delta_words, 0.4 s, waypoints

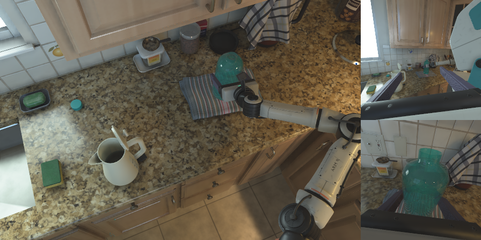R 189 1018 702, -21 51 84, 97 0 24, 98. L 4 718 -94, 10 10 99, 98 -19 -8, 128. Camera 1149, 1 90 44, 100 -1 0

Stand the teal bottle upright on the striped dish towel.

R down 6 tipaway 0 close 6 L right 0
